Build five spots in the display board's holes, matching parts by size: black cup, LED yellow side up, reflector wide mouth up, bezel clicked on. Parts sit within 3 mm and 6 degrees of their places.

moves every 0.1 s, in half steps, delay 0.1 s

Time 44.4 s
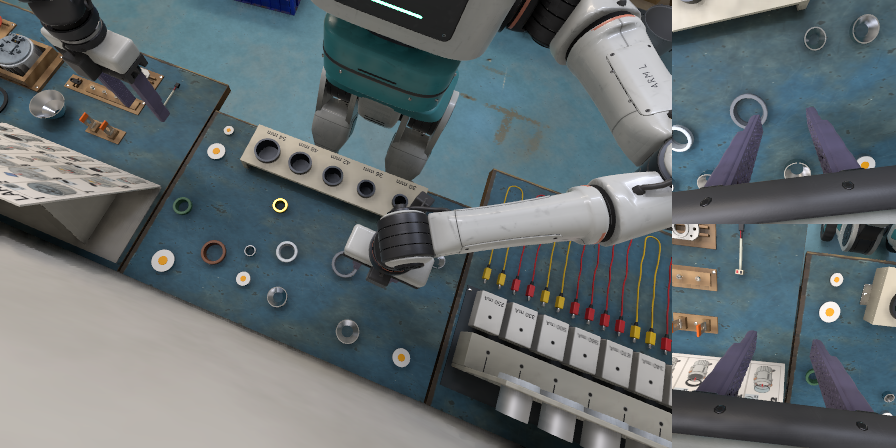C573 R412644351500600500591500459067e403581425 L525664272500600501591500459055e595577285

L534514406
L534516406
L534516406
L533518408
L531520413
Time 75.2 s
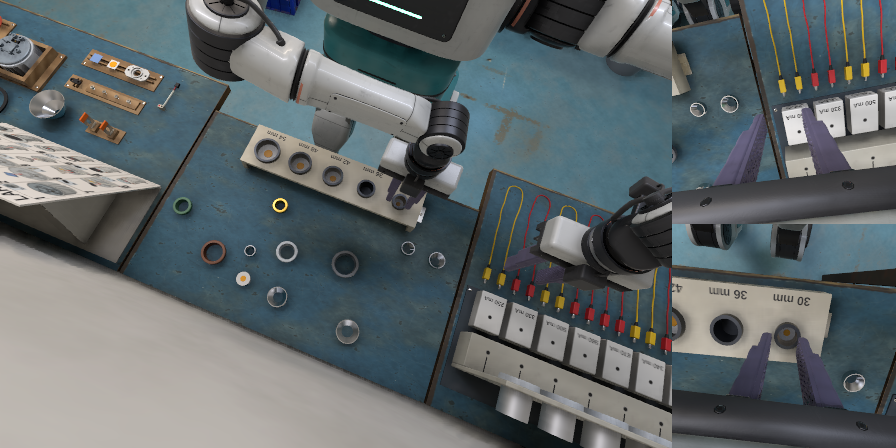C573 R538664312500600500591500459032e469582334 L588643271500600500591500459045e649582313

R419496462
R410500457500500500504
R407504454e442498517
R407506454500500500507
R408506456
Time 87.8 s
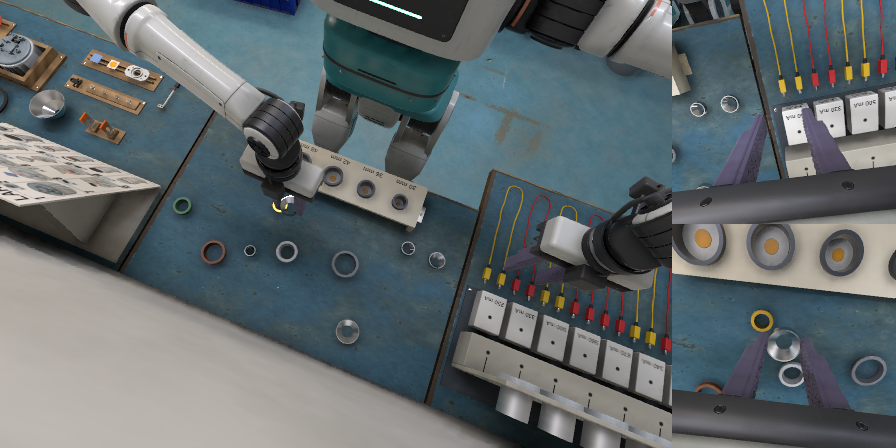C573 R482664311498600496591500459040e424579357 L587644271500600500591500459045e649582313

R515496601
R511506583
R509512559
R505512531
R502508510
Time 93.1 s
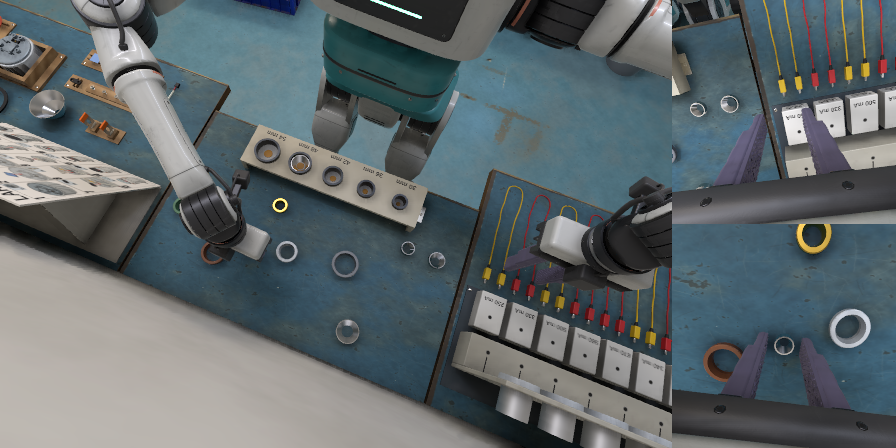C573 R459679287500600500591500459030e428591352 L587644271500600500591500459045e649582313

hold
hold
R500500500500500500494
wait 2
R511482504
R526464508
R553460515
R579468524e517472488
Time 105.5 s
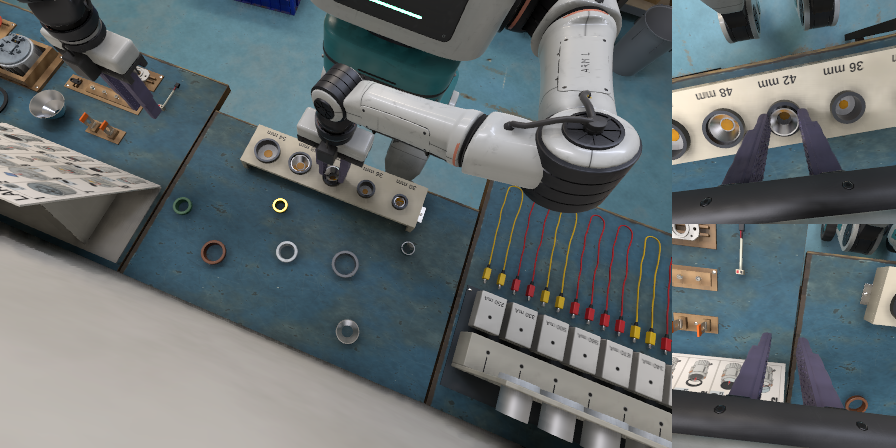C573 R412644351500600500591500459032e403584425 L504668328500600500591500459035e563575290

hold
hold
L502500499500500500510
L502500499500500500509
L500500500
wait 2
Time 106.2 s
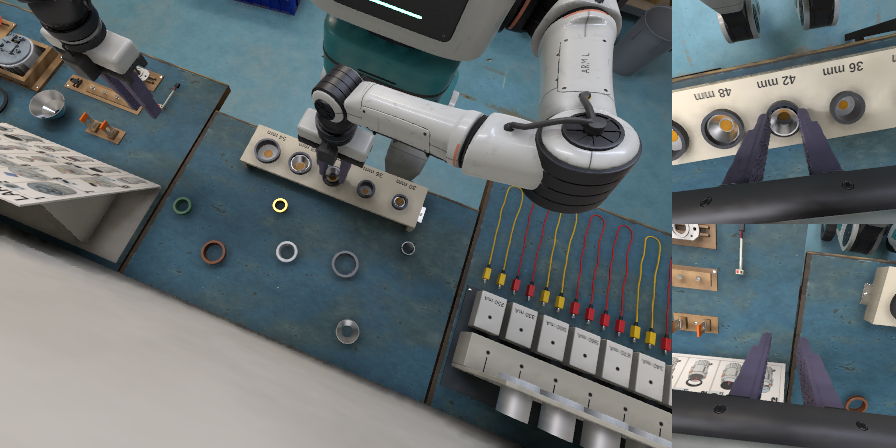C573 R412643351500600500591500459032e403584425 L504668328500600500591500459035e563576290

hold
hold
hold
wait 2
L507488492
L520476482
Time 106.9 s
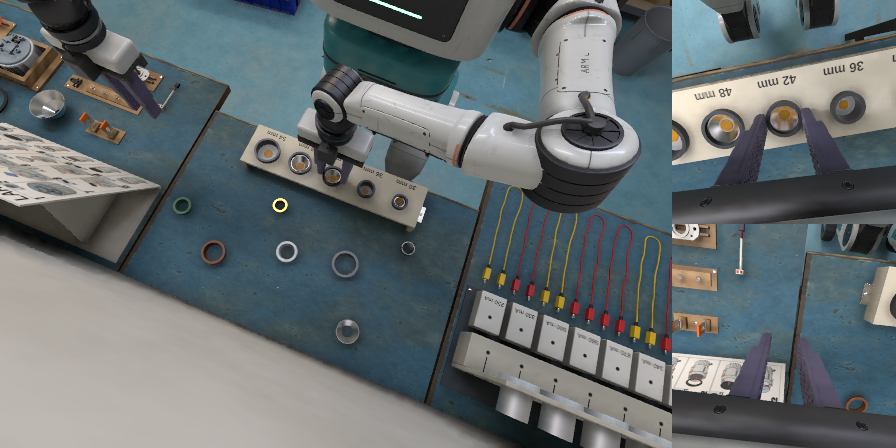C573 R412644351500600500591500459032e403584425 L504668328500600500591500459044e563576290

L539476465
L553484447
L564492438
L570496436e593494491
L571500435
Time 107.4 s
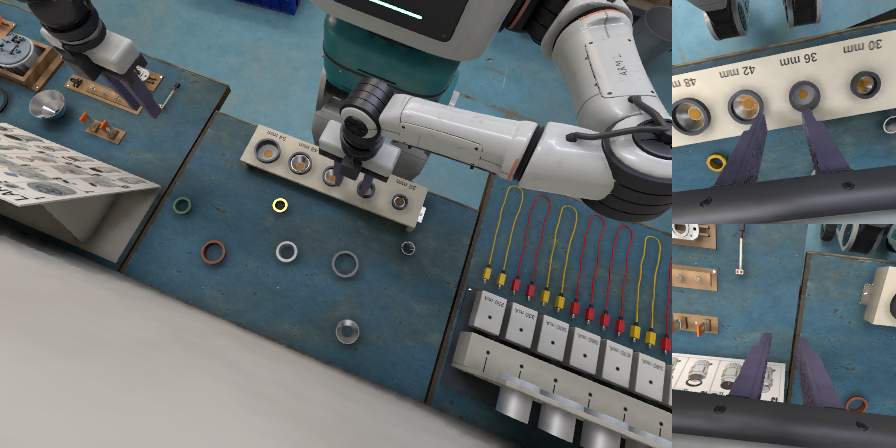C573 R412644351500600500591500459032e403584425 L516664317500600500591500459044e580573286

L569502434499500498503
L569506434
L569508434
L568512436
L563516441e569510517
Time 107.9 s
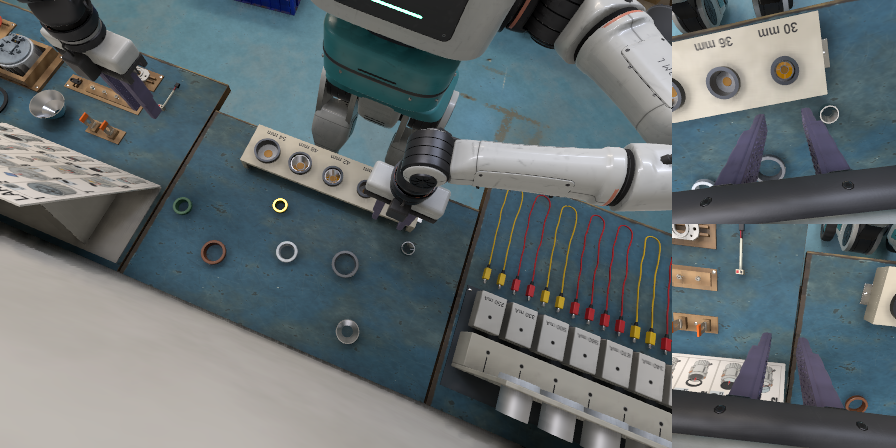C573 R412644351500600500591500459032e403584425 L535664299500600500591500459044e606575287

L550520455e550508514
L531520471
L513514485
L505504496
hold
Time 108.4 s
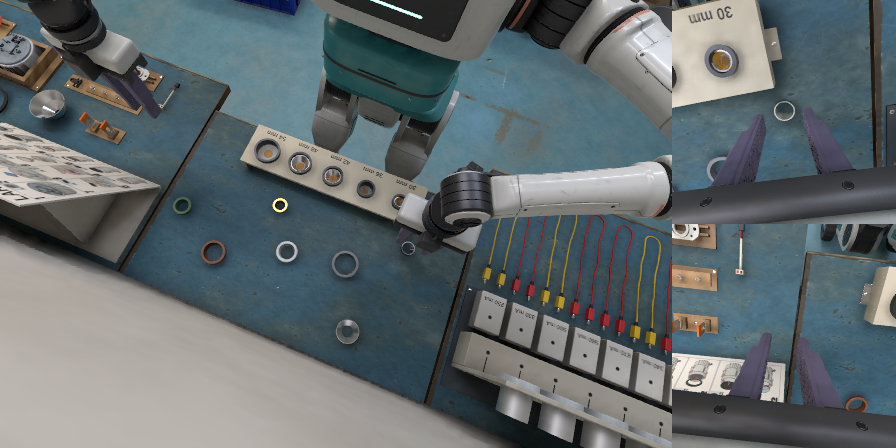C573 R412644351500600500591500459032e403584425 L546669289500600500591500459047e617578290

L500500500
L500504500
L500518500
L498534501
L497540499
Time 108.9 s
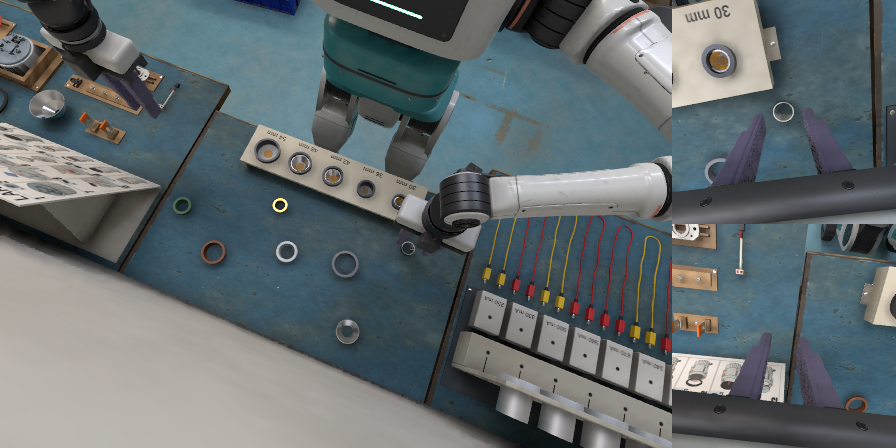C573 R412643351500600500591500459032e403584425 L546671289500600500591500459047e617579290

L500538500
L500526500
L500514500
L500506500
hold
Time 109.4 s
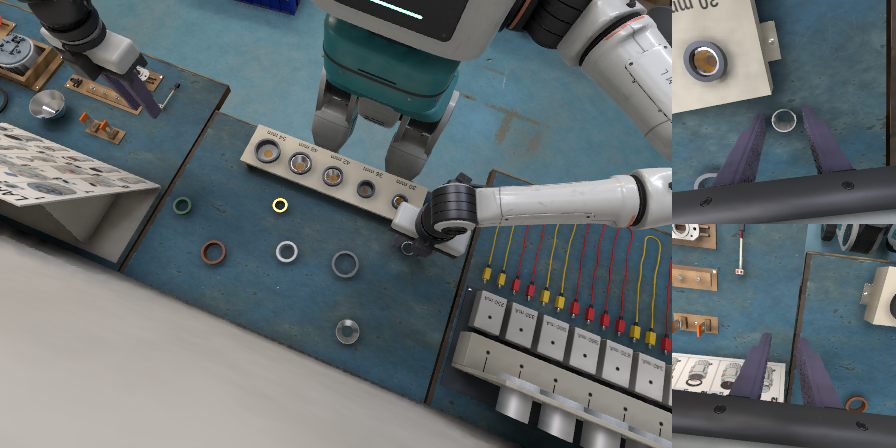C573 R412643351500600500591500459032e403584425 L546679289500600500591500459047e615583289

hold
L500500500500500500477
hold
hold
hold
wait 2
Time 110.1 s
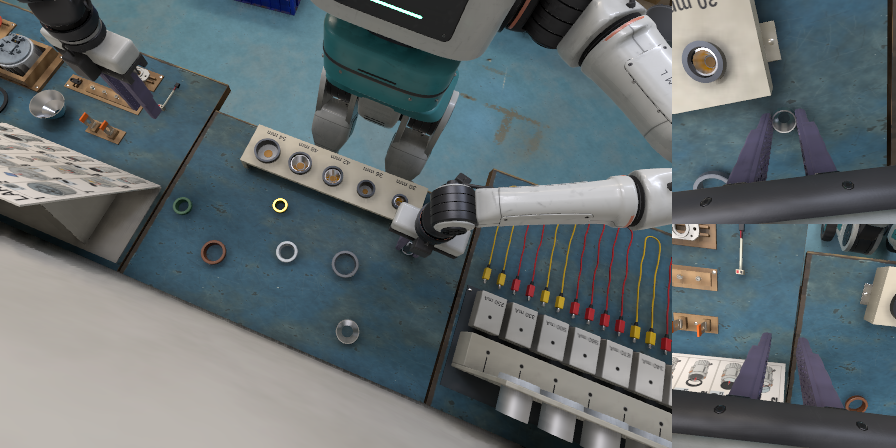C573 R412644351500600500591500459032e403584425 L546679289500600500591500459029e615583289

hold
L500500500500500500494
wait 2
L498478501
L497454503
L489440518e500466504
L476436535
L461446550500500500500
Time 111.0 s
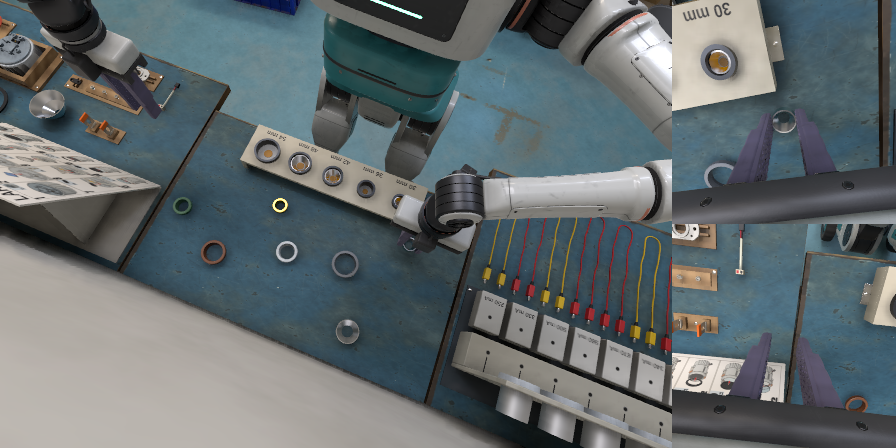C573 R412644351500600500591500459032e403584425 L545671291500600500591500459029e616579289

L451462566
L445476573
L444488576e423480489
L445500573e417486491
L448508570e421494494
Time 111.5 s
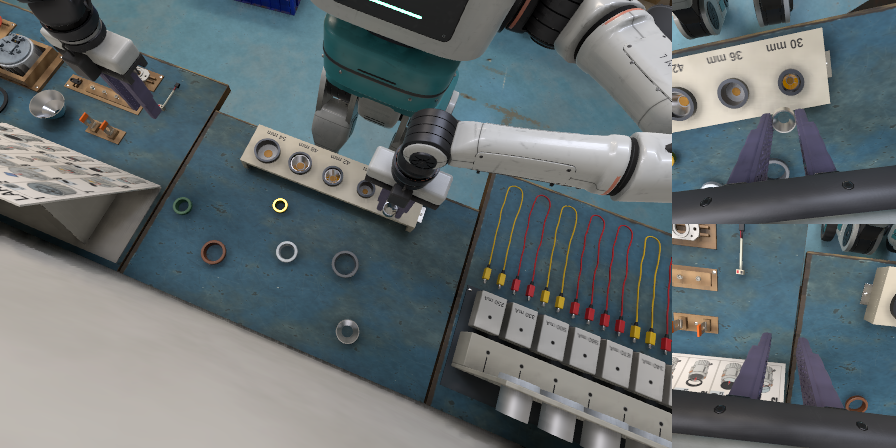C573 R412644351500600500591500459032e403584425 L532661308500600499591499459029e600572287

L459514556
L473516537
L486512517
L495508504
hold
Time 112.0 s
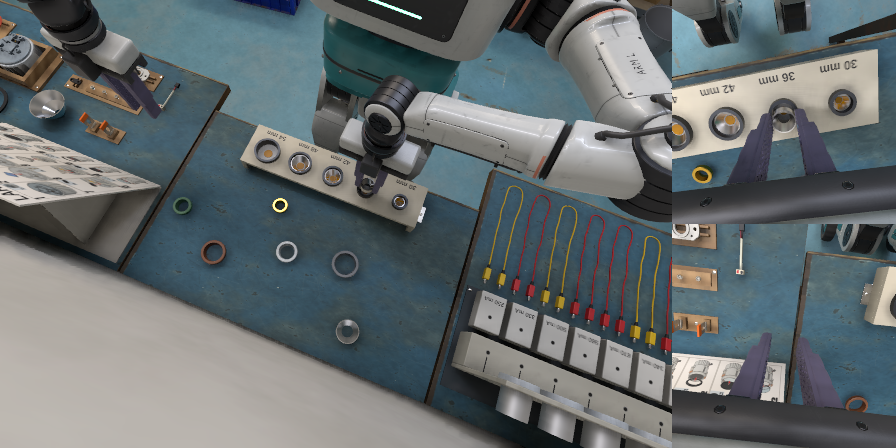C573 R412644351500600500591500459032e403585425 L522664320500600500591500459029e584572286

hold
hold
L502504499
L502508499
L501508502
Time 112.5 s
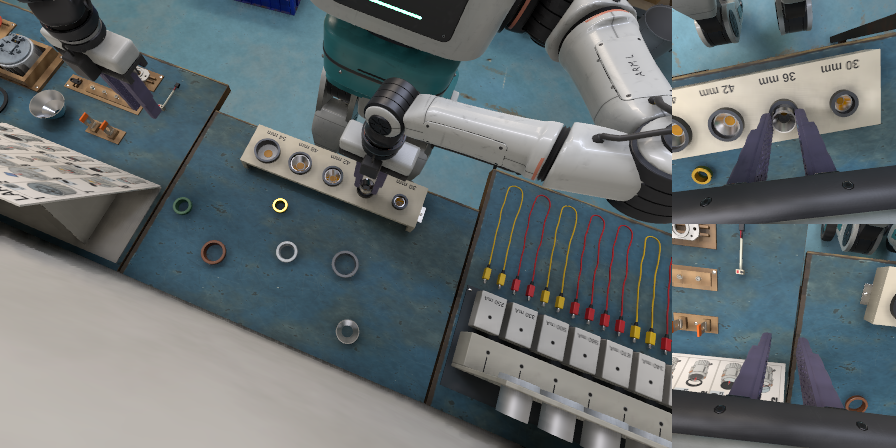C573 R412643351500600500591500459032e403585425 L522665320500600500591500459029e584573286

L501508502
L500512500
L500512500
L500508500
hold
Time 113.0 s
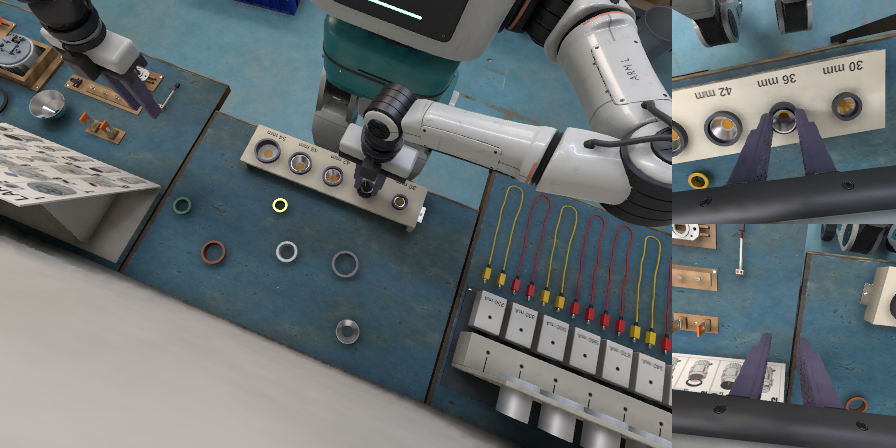C573 R412644351500600500591500459032e403585425 L523668320500600500591500459029e583574286

hold
hold
L500500500500500500510
L500500500500500500509
hold
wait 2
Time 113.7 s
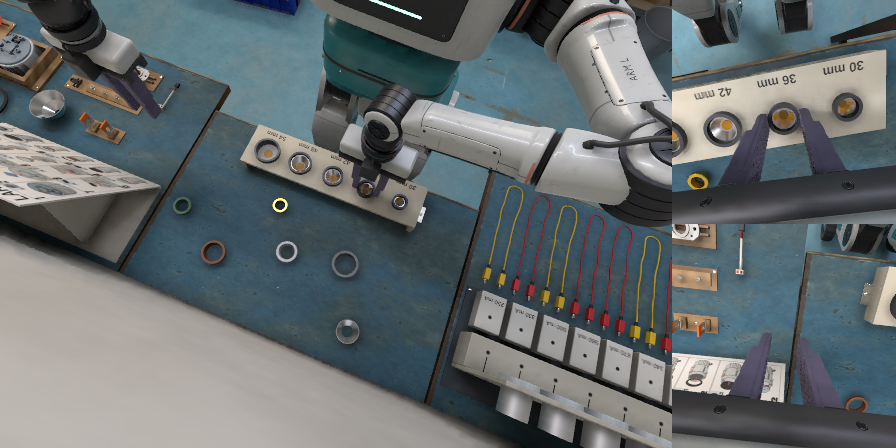C573 R412644351500600500591500459032e403585425 L523668321500600500591500459038e583575286

hold
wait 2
L500484496
L499470487
L494474463500502500500
L490486439498504501503
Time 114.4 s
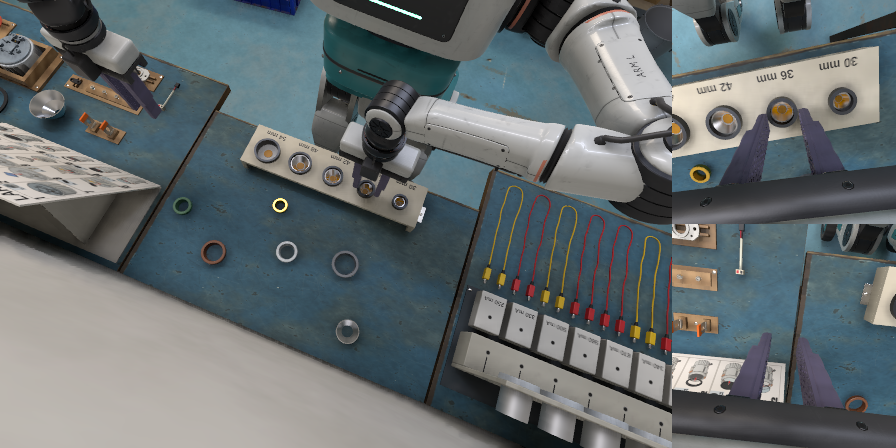C573 R412643351500600500591500459032e403585425 L522664318500600500591500458038e585573286

R500500500 L488496420496506502500
L487502409496508502509e523502498
L488506405496510502500
L485506404495510502510
L487508403495510502500
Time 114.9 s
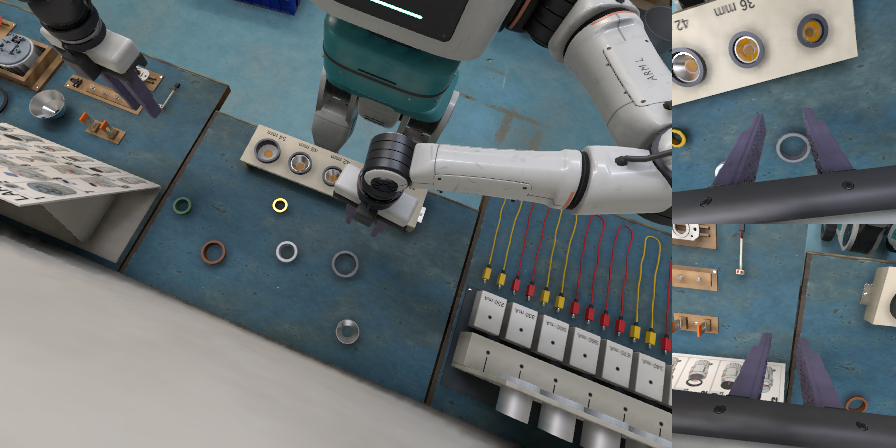C573 R412643351500600500591500459032e403584425 L519664295498600498588500452054e591574285

L487510403495510502507
L485512404495510502500
L484512406493510503503
L486512405494510505500
L486514405495510504500e481518497
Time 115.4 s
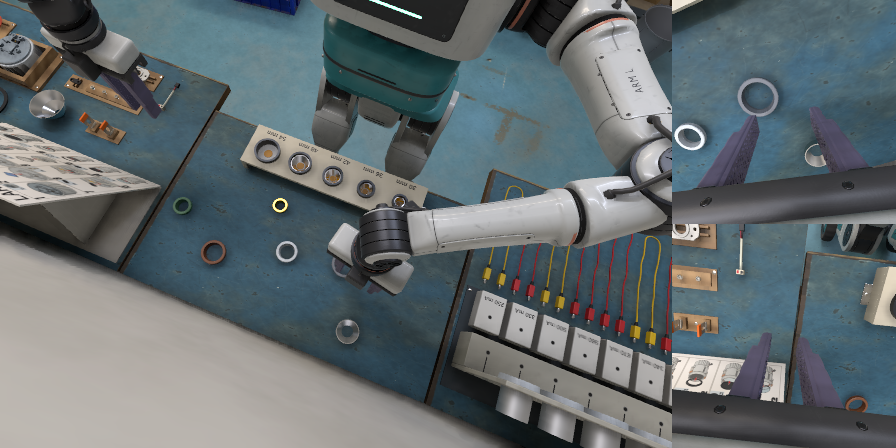C573 R412643351500600500591500459032e403584425 L515667269495600494583500444064e590580284

L485516408495510502500e473516499
L485518414495510502500
L489518432495506502500
L492518453
L496510476
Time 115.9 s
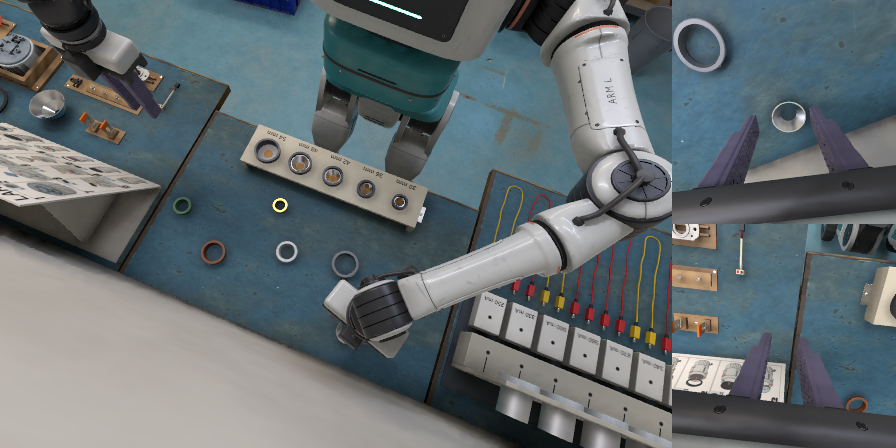C573 R412643351500600500591500459032e403584425 L512672247493599492578500438064e583586284

hold
hold
L500500500
L500504500
L500518500
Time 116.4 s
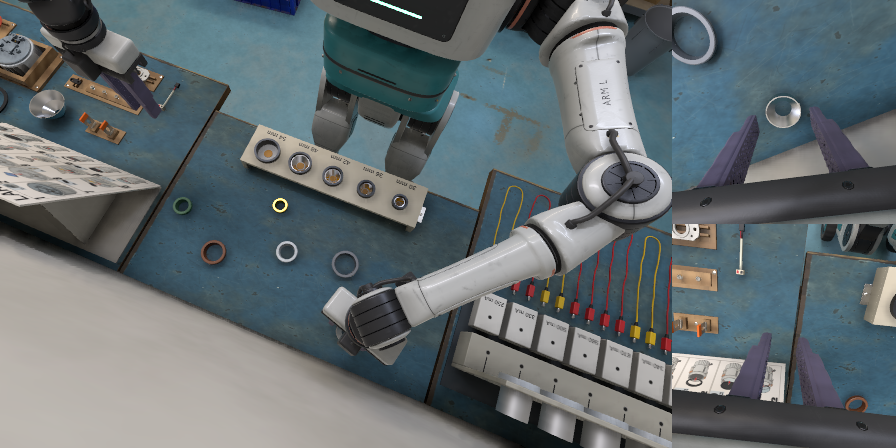C573 R412643351500600500591500459032e403584425 L512673245492599491578500438064e582587284

L501532502
L501532502
L500520500
L498508501
L498504501
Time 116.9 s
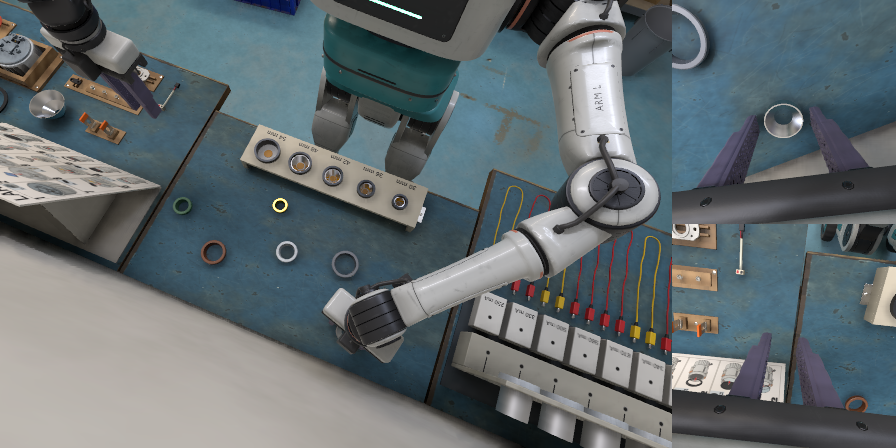C573 R412643351500600500591500459032e403584425 L512679245493599491578500438064e581590284

hold
L500500500500500500478
hold
hold
hold
hold
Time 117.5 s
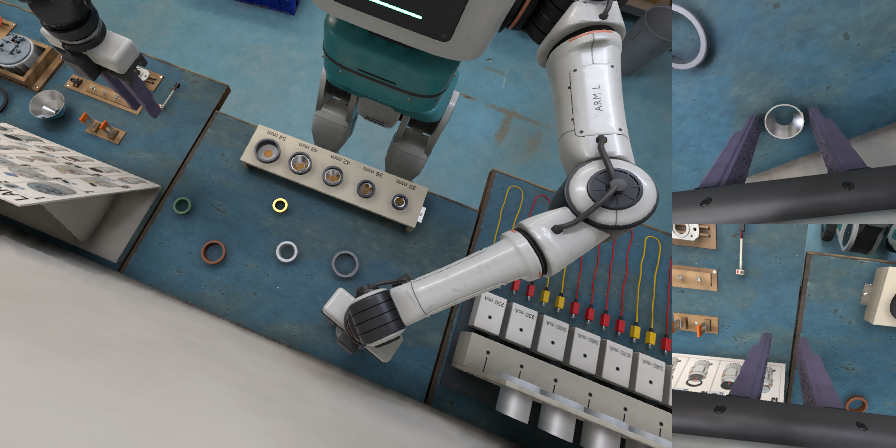C573 R412643351500600500591500459032e403584425 L512679245493599491578500438051e581590284

hold
hold
L500500500500500500494
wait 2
L498482505
L494466516
L481464541500502500500
L469472567500506500500
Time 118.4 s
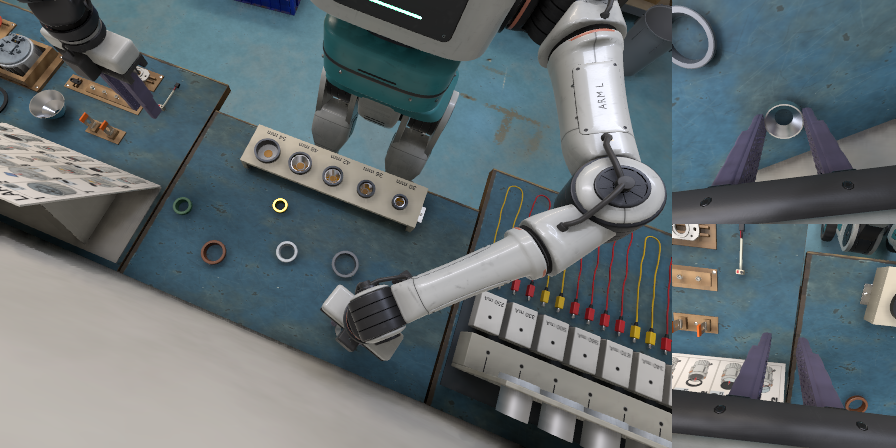C573 R412643351500600500591500459032e403584425 L511676247492599490578500438046e582588284

L463478583500514500500
L460480591502520499500
L457482594502524499500e474478505
L456484597502526499500
L456486597502526499500
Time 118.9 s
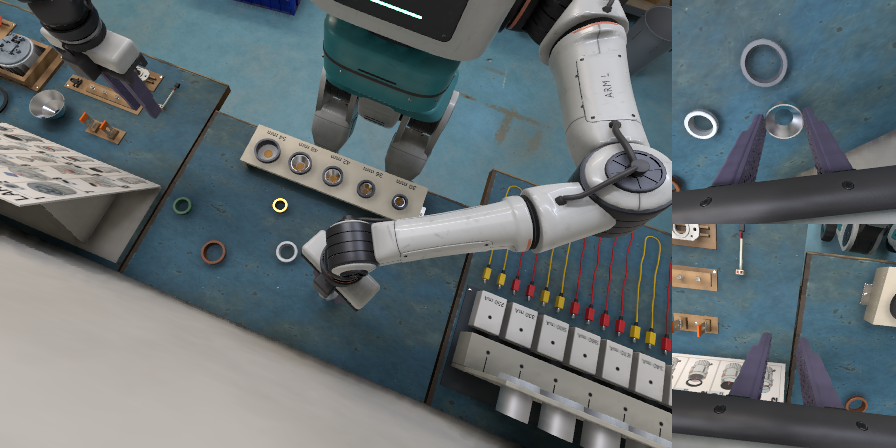C573 R412643351500600500591500459032e403584425 L501669269491599491569500427046e578582285

L457486594500526500500
L457488594500526500500
L456488597503526501500
L456488597503526501500
L455488595500526500500
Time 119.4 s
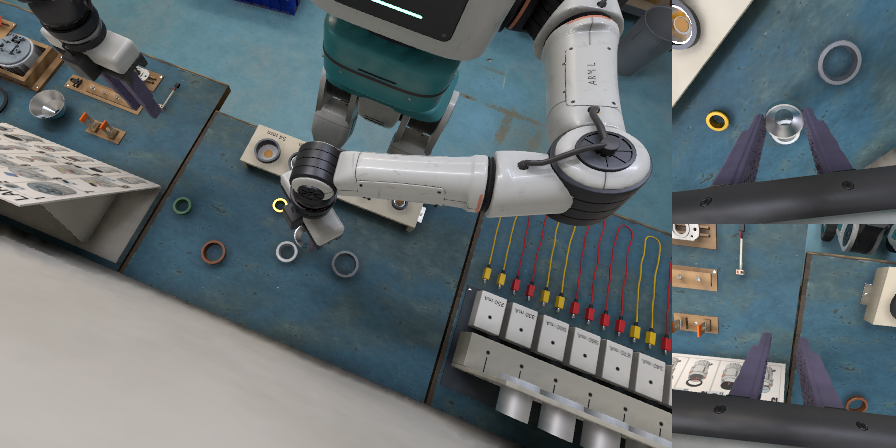C573 R412643351500600500591500459032e403584425 L489666295490599494549500413046e567579287

L456490597500526500500e441492525
L456492597500526500500e441490529
L457494594501526502500
L457496594503526501500
L457498594502520499500
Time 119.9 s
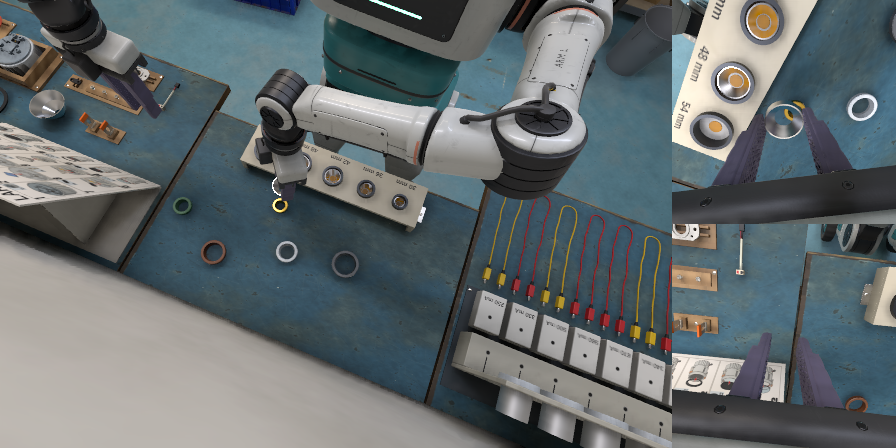C573 R412644351500600500591500459032e403585425 L477663321488599496526499403046e551577295

L460500591500514500500
L469506571
L478510549
L487510525
L494506507
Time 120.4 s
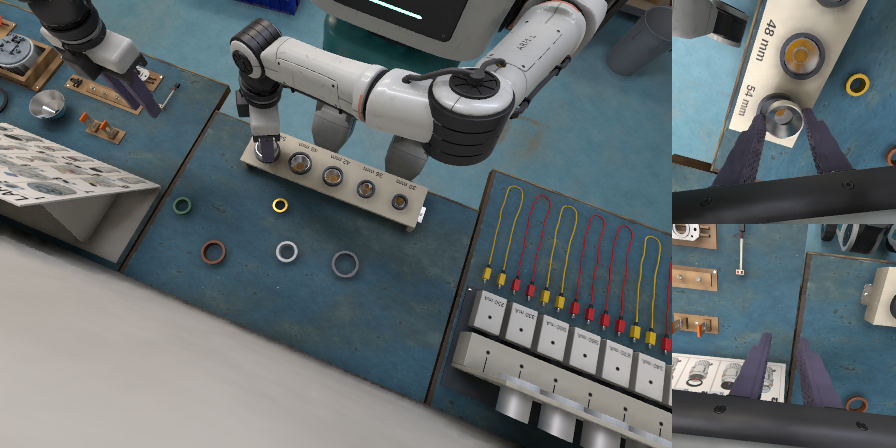C573 R412643351500600500591500459032e403585425 L467664342489599498515500401046e537579305

hold
hold
hold
L502504499
L502508499
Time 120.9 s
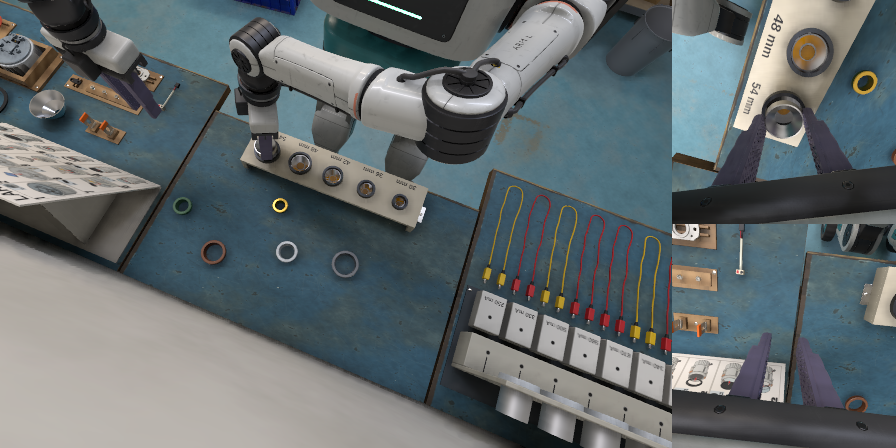C573 R412643351500600500591500459032e403585425 L467665343488599498515500401046e536580305

L499510498
L499510498
L500510500
L501510502
hold
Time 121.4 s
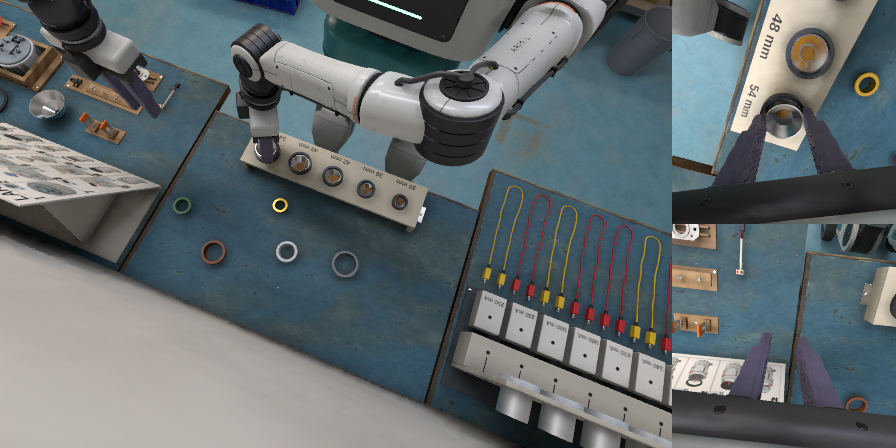C573 R412643351500600500591500459032e403585425 L467667343488599498515500401046e536581305

L500502500
hold
hold
L500500500500500500510
hold
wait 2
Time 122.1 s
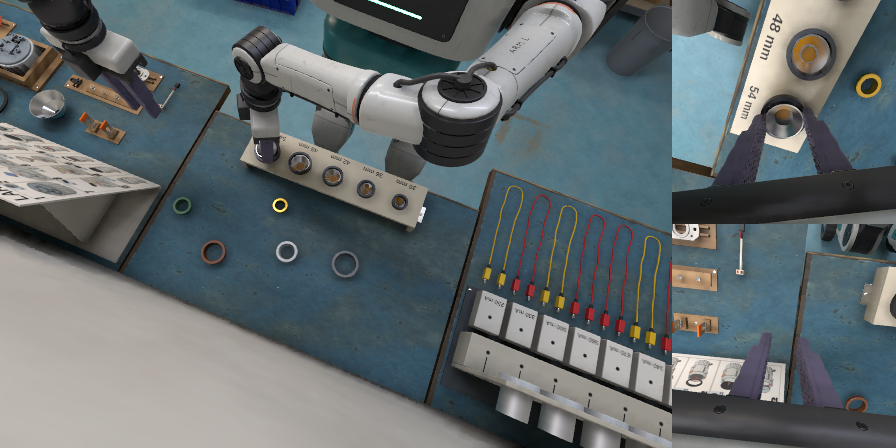C573 R412643351500600500591500459032e403585425 L467668343488599498515500401054e536581305

hold
hold
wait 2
L501482497500498500500
L503466492502492499500
L506470480501482497500
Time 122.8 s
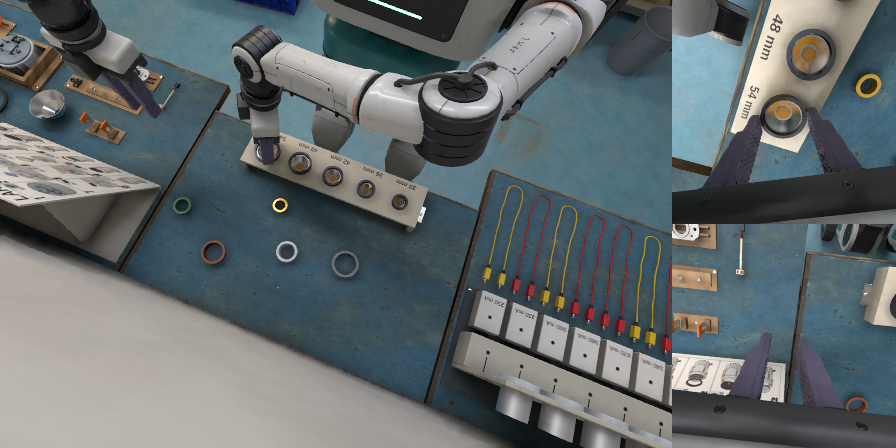C573 R412644351500600500591500459032e403585425 L467667343488599498515500401056e536580305

L507484468501472497500
L508494464503466497500
L509498461503466497497
L509502463503466497500
L509504463503466497500
